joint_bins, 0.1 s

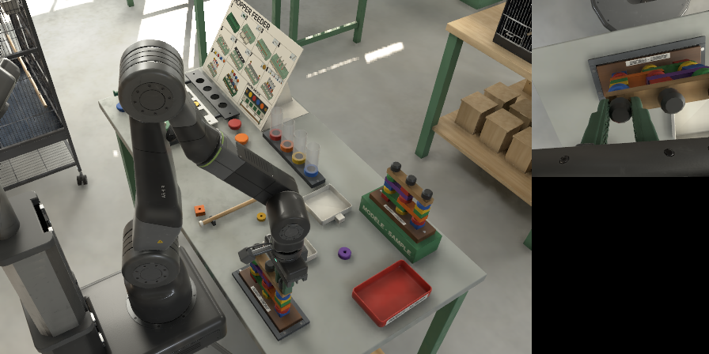R joints 22 15 121 0 45 163, 294 -164 137, 0 0 -100, 9 100 0, 24. Torso joints 464. Base. Camera -89 -707 1143, 37 60 -71, 86 -51 1

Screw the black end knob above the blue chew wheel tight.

128 128 128 128 128 128 81 128 128 128 128
